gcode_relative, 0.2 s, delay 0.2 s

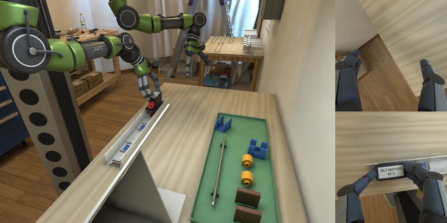R 321 -20 94, 36 -25 -90, -43 -90 8, 60, tips 0 -41 145, 12 34 146, -12 40 147. L 563 232 105, 29 -9 -95, -84 -49 -21, 126, tips 0 75 145, 12 -74 147, -12 -74 147. Base. Camera 324 -798 454, 6 86 -50, 100 -8 -2

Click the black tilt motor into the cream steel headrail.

T1 G91 G1 X0.0 Y-0.1 Z-5.1 A0.0 B0.0 C0.0 S45.5
